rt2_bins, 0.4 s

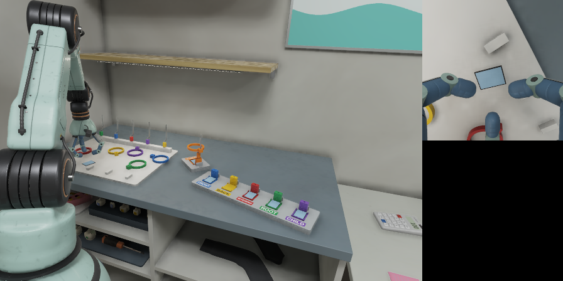R 393 287 47, 0 0 -100, -44 90 0, 41, tips 0 -29 132, 24 14 132, -24 14 132. Base. Camera -365 -470 487, 89 28 -35, 31 -95 4

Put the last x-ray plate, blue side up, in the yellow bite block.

0 126 125 121 127 128 86 174 128 128 128 128 128 128 128 128 128 128 128 128
